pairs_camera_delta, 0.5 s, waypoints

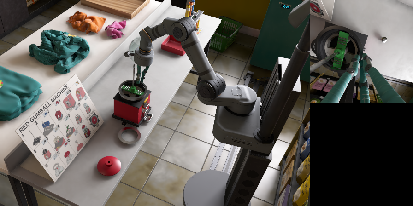R -86 -125 1851, -17 70 70, -58 -65 50, 13. Base. Camera 1362, 8 -73 -68

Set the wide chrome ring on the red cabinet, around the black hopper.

position x=-3 y=+2 z=-4 rotation rx=-0.1 ry=+0.0 rz=+0.0 grip=+10 | base forward=+0 left=+0 turn_left=+0.0
